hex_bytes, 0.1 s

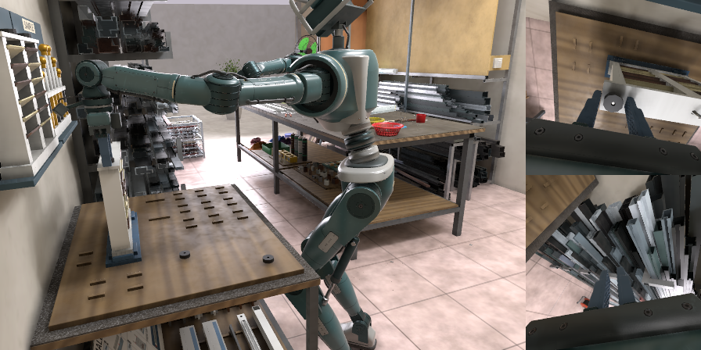R -214 178 1592, -81 57 15, -56 -82 11, 13. L -397 236 927, 1 100 0, -29 0 96, 39. Base. Camera 532, -1 30 95, 100 3 0

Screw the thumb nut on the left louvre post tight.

800800800800800800E1A8008007F77FF7FF79698B800800800
